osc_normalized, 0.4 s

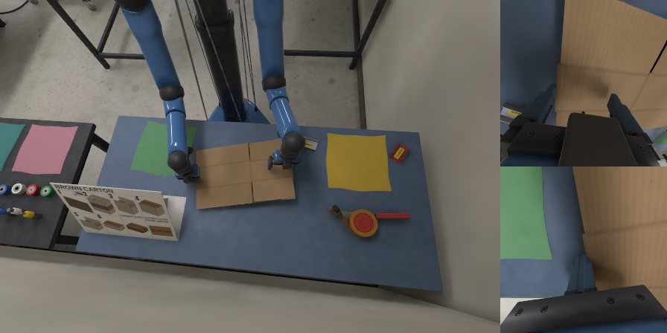R 539 -164 13, 0 -2 -100, 0 100 -2, 0. L 539 235 81, 0 -13 -99, 0 -99 13, 94. Base. Camera 894 133 1067, -35 -3 -94, 7 100 -6

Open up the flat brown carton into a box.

[0.000, 0.000, 0.000, 0.000, 0.000, 0.000, 0.99, 0.000, -0.022, 0.015, 0.000, 0.000, 0.000, -1.00, 0.000, 0.000, 0.000]
